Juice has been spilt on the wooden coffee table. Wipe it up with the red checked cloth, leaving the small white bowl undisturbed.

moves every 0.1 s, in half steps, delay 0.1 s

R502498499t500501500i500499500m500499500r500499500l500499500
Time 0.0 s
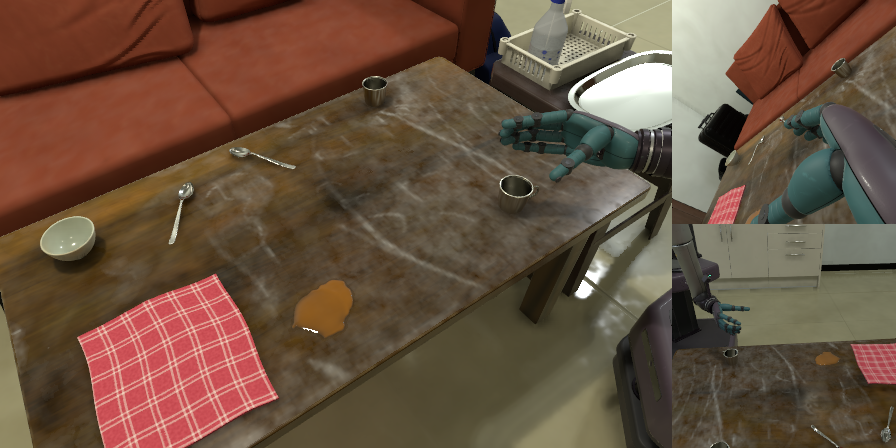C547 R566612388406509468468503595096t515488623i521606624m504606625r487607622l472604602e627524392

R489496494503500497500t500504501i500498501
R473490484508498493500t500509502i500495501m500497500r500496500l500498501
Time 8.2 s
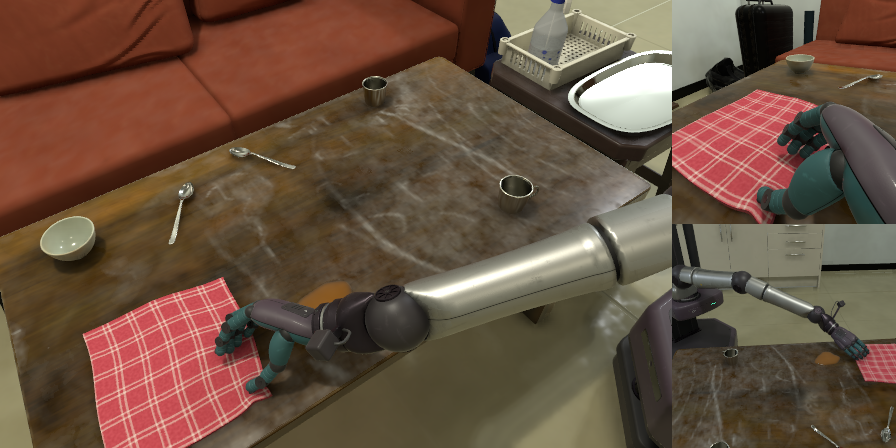C547 R462652331438572468434474570046t519516625i521578626m504576625r488578622l473579609e598600342

R504508499510502505500i500494500m500495500r500495500l500494500
R504508499511502504500t496504500i500494500m500495500r500495500l500494500
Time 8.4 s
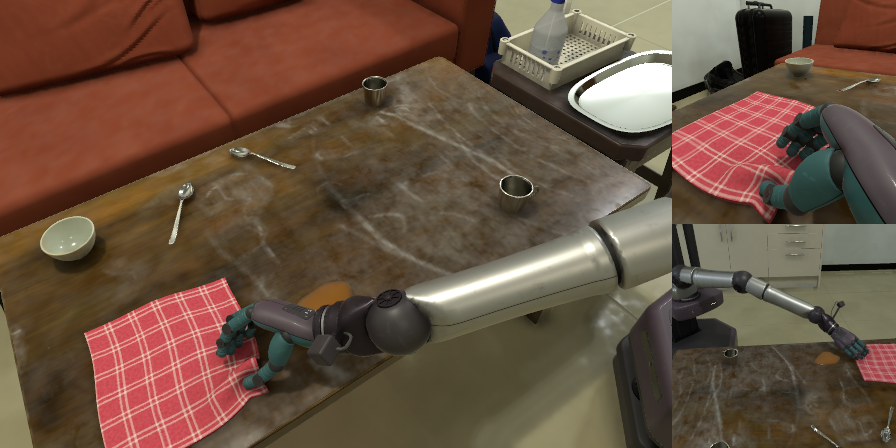C547 R462653331437572470435471570038t519521625i521574626m504572625r488576622l473576609e598600341

R503508500511502504500t496504500i500494500m500495500r500495500l500495500
R503510500512502505500t496504500i500494500m500495500r500495500l499495500
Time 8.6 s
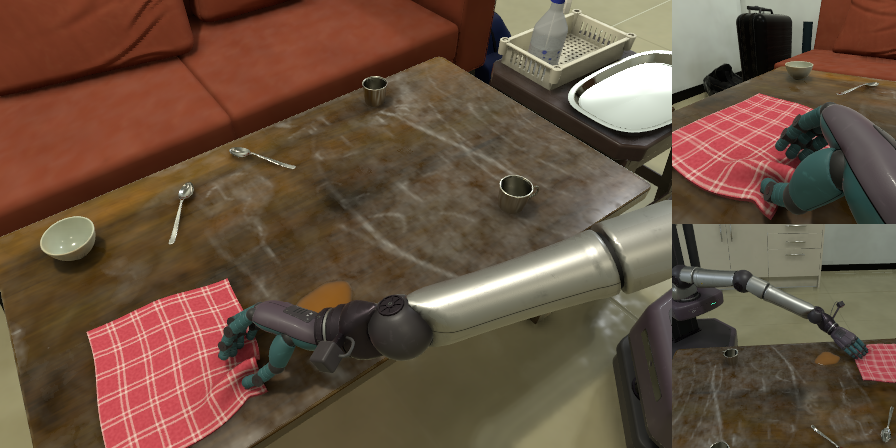C547 R462653330436572473435468569032t519523625i521571626m504569625r488574622l473573609e598600340

R503510500515502505500t496504500i500494500m500495500r500495500l499495500
R504508499515502505500t496504500i500493500m500495500r500494500l499495500
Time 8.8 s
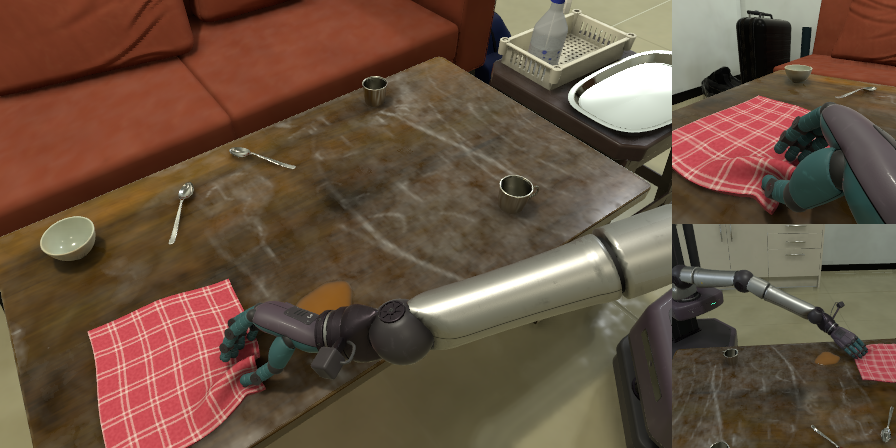C547 R462653331435572475436466569027t519526625i521568626m504567625r488572622l473571609e598600339

R504508499515504502500t496504500i500493500m500495500r500494500l500495500
R503508500515504502500t496503500i500493500m500495500r500494500l500495500
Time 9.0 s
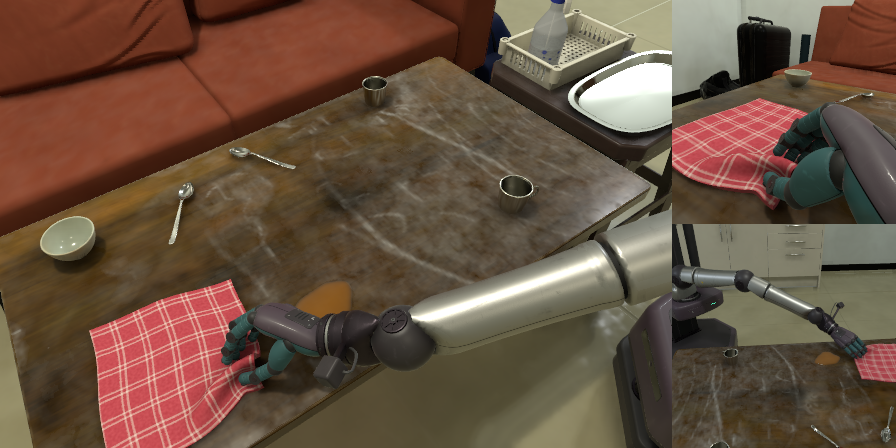C547 R462653330434572479437461567018t519530624i521563626m504563625r488568622l472567609e598600337

R503508500515504502500t496503500i500493500m500495500r500494499l500495500
R504508499514504504500t496503500i500493499m500495500r500493499l500495500
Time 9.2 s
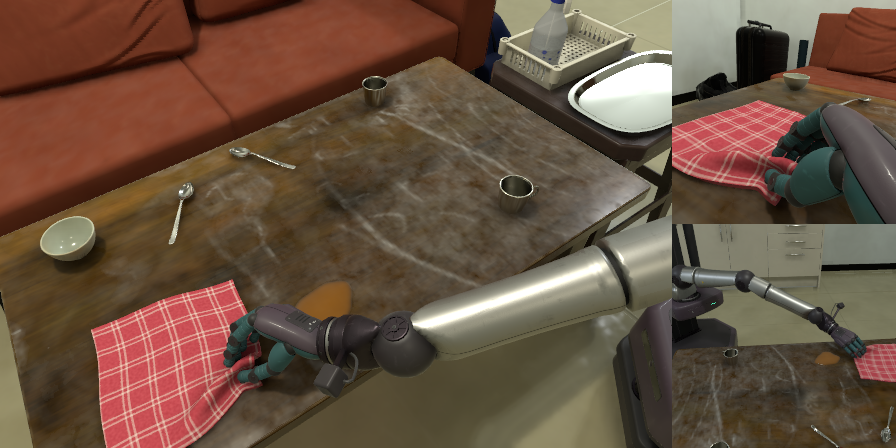C547 R462653330433572482438458566011t518533624i521558626m504560625r488566622l473565609e598601336

R504508499513504502500t497502500i500493499m500495500l500495500
R503508500510504502500t497503500i500493499m500495500r500494500l500495500
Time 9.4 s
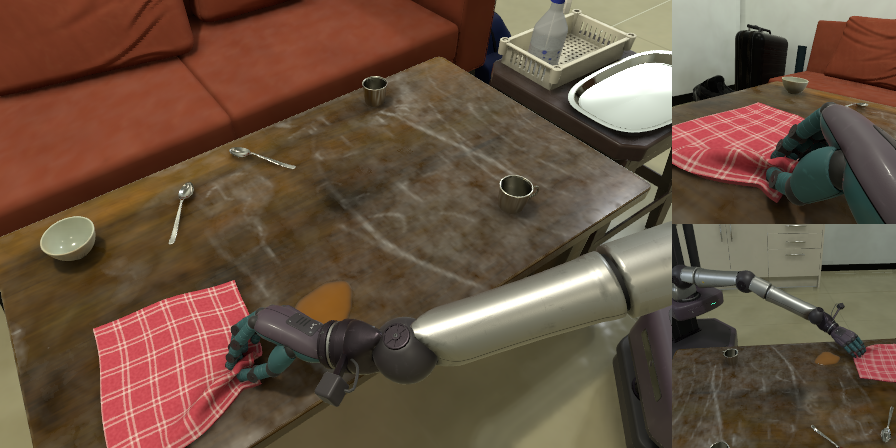C547 R462653330432572485439455565006t518535624i521555626m504558626r488564622l473562609e598602334

Rt497503500m500494500r500494500l500495500
Rt497504500m500494500r500494500l500495500
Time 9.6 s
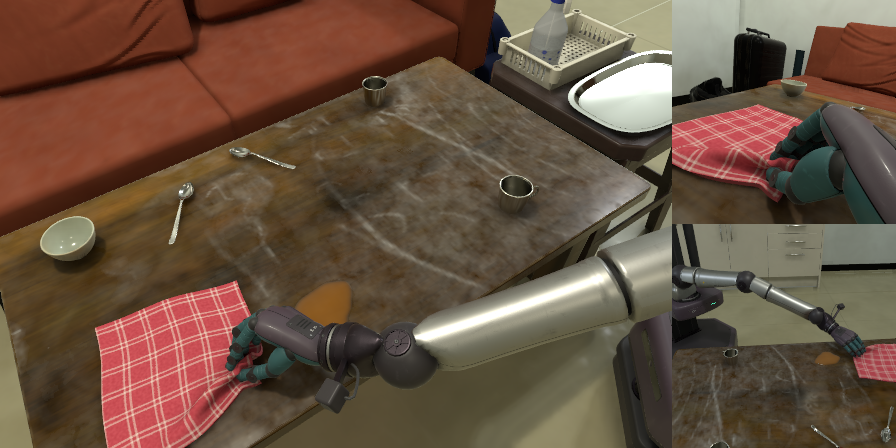C547 R462653330431572489440452564004t518536625i522554626m504554626r488561622l473559609e598603333

R504498502i499497499m500494500r500493499l500495500
R505486503502502499500t497507498i499492498m500497499r500492499l500492500
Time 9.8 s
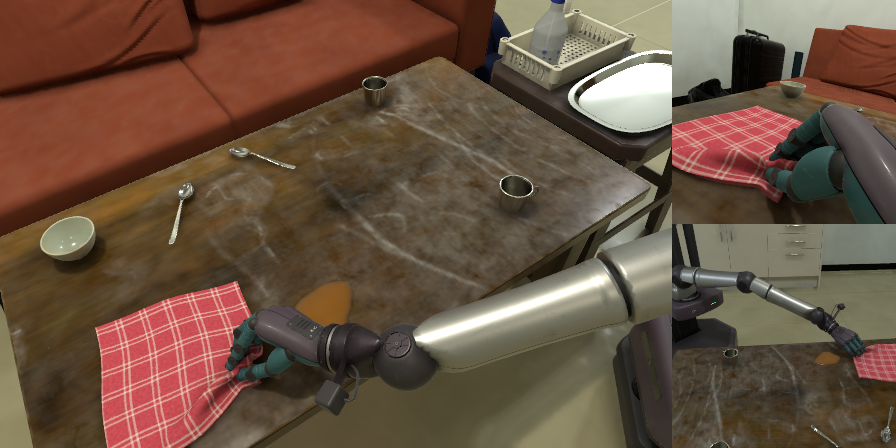C547 R462653330431572489440452564002t518535625i522554627m504551626r488559623l473556609e598603333

R514472509500502497500t499519493i498486495m500495497r500495498
R519462515500504494500t501530487i498480492m501492495r500495498
